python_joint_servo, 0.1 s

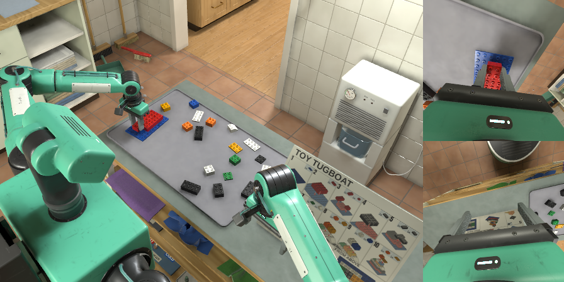R joints 100 65 -78 131 -72 103 -111, 405 -276 255, 0 0 -100, 0 100 0, 110. L joints 88 75 -100 105 86 -78 41, 522 464 46, 0 0 -100, -18 98 0, 31. Torso joints 598. Base. Camera -73 -566 1158, 48 50 -72, 72 -69 1
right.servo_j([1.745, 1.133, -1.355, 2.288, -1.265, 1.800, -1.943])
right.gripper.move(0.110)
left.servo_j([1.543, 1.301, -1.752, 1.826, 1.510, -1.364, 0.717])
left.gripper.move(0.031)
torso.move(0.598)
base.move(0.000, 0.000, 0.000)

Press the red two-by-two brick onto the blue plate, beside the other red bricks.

left.servo_j([1.530, 1.300, -1.755, 1.825, 1.502, -1.350, 0.719])
left.gripper.move(0.019)
